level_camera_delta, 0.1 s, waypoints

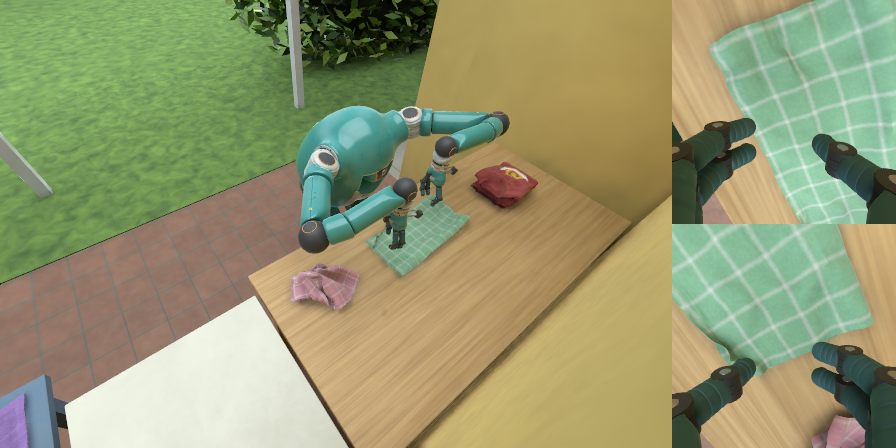R 213 871 676, -1 100 0, 21 1 -98, 45, tips 0 -32 145, 12 30 147, -12 30 146. L 386 873 881, 0 100 -3, 27 -3 -96, 45, tips 0 32 145, 12 -31 146, -12 -30 146. Base. Camera 1763, 2 76 65, 100 -2 0

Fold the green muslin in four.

R520495470500531498499t500500500i500500500m500500500 L450500470502525500499t500500500i500500500m500500500 B500500500
